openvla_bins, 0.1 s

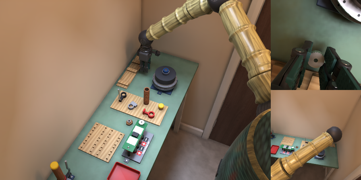R 60 -139 1625, 0 66 76, -40 69 -60, 23. Base. Camera 1195, 0 -65 -76

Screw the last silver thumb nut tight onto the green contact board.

127 123 112 128 118 117 31 128 128 128
